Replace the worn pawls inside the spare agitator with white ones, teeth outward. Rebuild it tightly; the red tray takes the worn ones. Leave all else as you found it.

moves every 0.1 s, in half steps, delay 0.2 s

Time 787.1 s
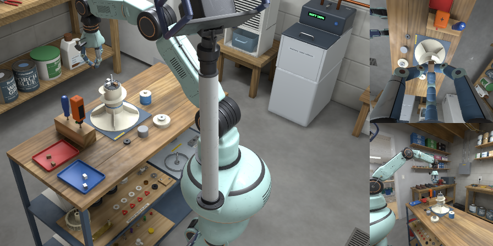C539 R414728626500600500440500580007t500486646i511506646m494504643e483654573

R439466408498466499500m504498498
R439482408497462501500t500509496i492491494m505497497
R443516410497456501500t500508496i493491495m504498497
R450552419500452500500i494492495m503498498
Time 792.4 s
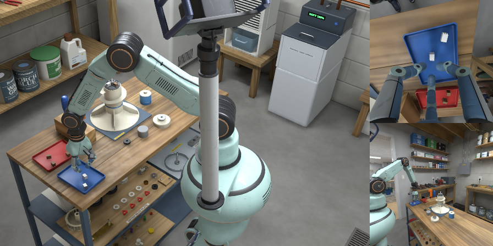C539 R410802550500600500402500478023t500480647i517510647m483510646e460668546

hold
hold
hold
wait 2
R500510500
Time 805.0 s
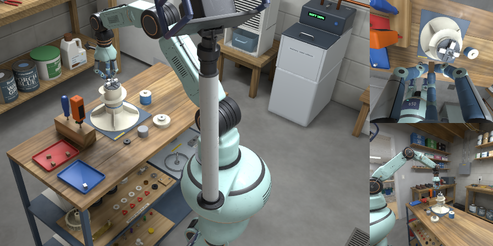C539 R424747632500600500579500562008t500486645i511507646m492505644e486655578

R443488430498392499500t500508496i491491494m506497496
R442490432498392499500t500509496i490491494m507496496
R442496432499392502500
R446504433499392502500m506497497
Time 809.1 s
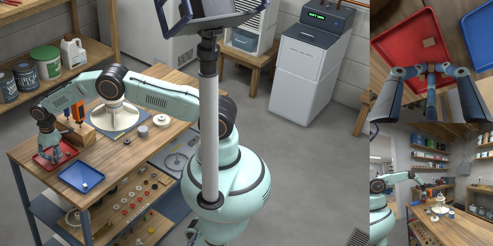C539 R375811572501600500492500400016t500482646i515509646m488507644e447702556

hold
hold
R500484500
R503464499
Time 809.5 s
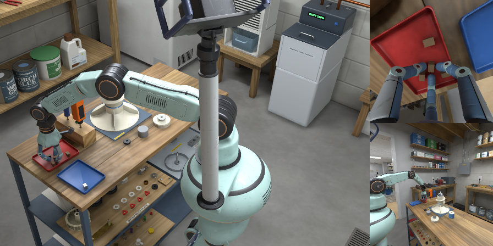C539 R375811572501600500492500400023t500480647i517510647m484509646e447702556

R514444488
R526436474500492500500
R549454452500456500500
R571482431500416500500
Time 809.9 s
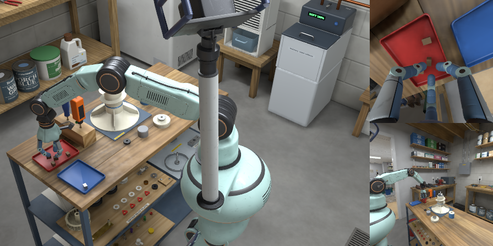C539 R377802570500600500492500400023t500480647i517510647m483510646e449695555

R580502421500398500500
R583510418501394498500
R585512419501392498500
R583512418499392497500
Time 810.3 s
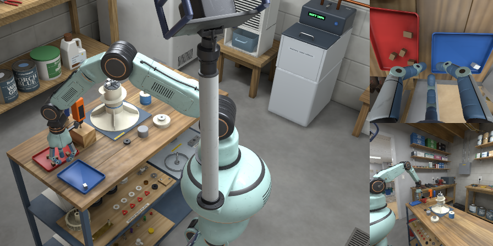C539 R392798555499600500553501415023t500480647i517510647m483509646e455677548

R579512423499404497500
R571514432500422500500
R548520453500454500500
R527524473499480497500
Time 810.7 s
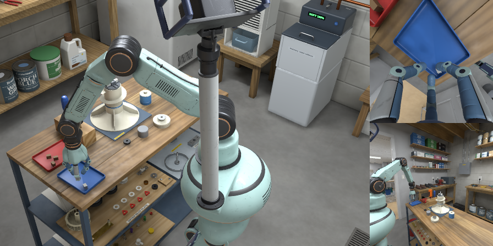C539 R410801538500600500597500475023t500480647i517510647m483509646e460667539

R511516490
hold
hold
hold
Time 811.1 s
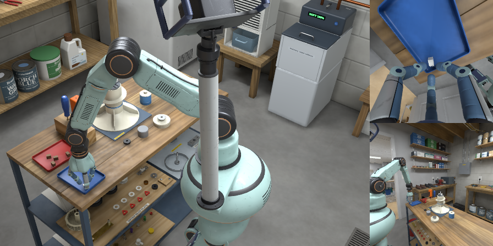C539 R415805533500600500599500490023t500480647i517510647m483509646e460666535

hold
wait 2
R499510508
R497518516
R495516517
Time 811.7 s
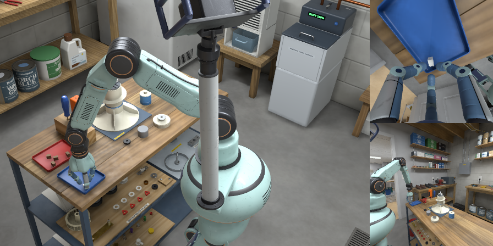C539 R415805533500600500599500489023t500480647i517510647m483509646e460667536

R490512518499502502500
R488506519499504502500
R487500520500506500500m499501500
R489494515
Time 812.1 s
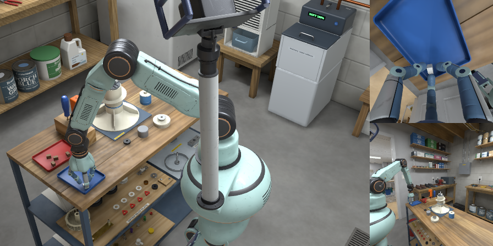C539 R414808537500600500599500488023t500480647i517510647m484509646e458669538

R496488505
R505490489502498501500
R509494480502494501500
R506498485
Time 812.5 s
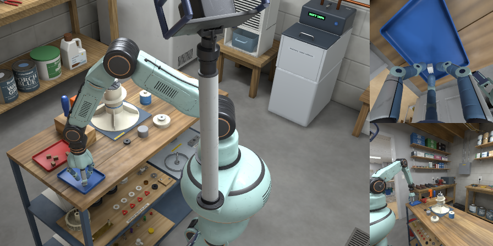C539 R412807539500600500599500486024t500480647i517510647m483510646e458669540

hold
hold
hold
hold
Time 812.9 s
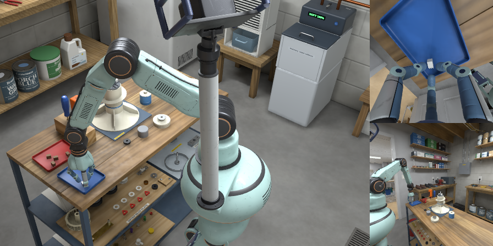C539 R413806537500600500599500489024t500480647i517510647m482510646e459668538

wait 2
R501498498500528500500
R501498498500560500500
R500500500498584499500
R500500500498600499500
R500498500500606500500
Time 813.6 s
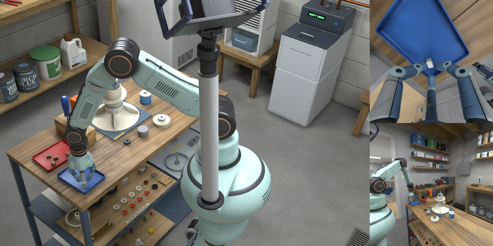C539 R414806536500600500595500467024t500480647i517510647m482510646e459668538

R500498500500608500500
R500500500500608500500
R500500500500608500500
R501500498500608500500
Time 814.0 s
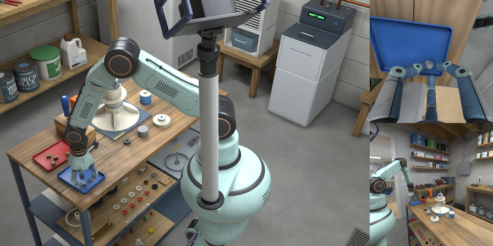C539 R414806536500600500543500410024t500480647i517510647m482510646e459668538

R501498498500608500500
R500498500500608500500
R500500500498608499500
R500500500498610499500
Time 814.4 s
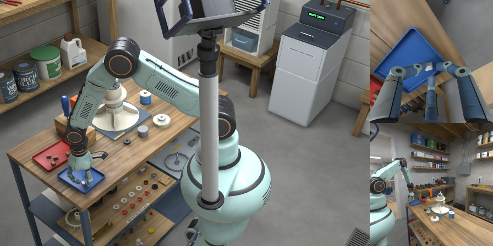C539 R414806536500600500462500408024t500480647i517510647m483510646e459668538

R500498500500608500500
R500498500500608500500
R500500500500608500500
R500500500500608500500
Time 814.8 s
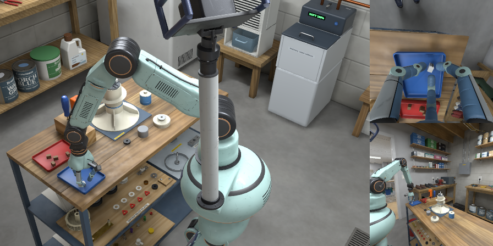C539 R414805536500600500406500466024t500480647i517510647m482510646e459668538

R500500500500610500500
R500498500500610500500
R500498500500608500500
R501500498500608500500
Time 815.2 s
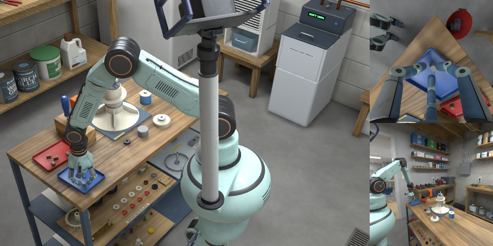C539 R414805536500600500412500547024t500480647i517510647m483510646e459668537

R501500498499606502500
R500498500499608502500
R502498501500610500500
R500500500500608500500
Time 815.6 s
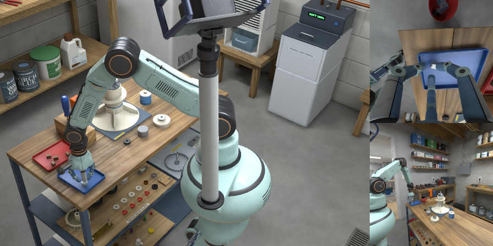C539 R414805536500600500474500597024t500480647i517510647m483510646e459667537

R500500500500608500500
R500498500500608500500
R500498500500606500500
R500500500500590500500
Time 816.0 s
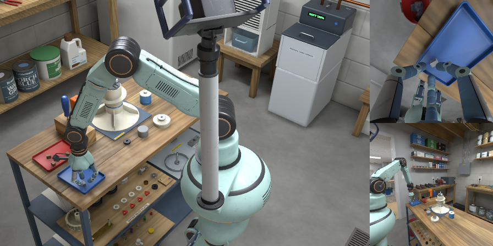C539 R414805536500600500555500583024t500480647i517510647m483510646e459667537

R501500498500568500500
R501500498500540500500
hold
hold
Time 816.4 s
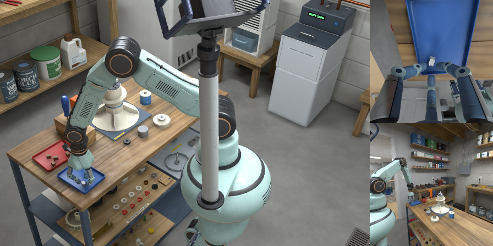C539 R414805536500600500595500530024t500480647i517510647m483510646e459667537

hold
hold
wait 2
R491506505
R483514510
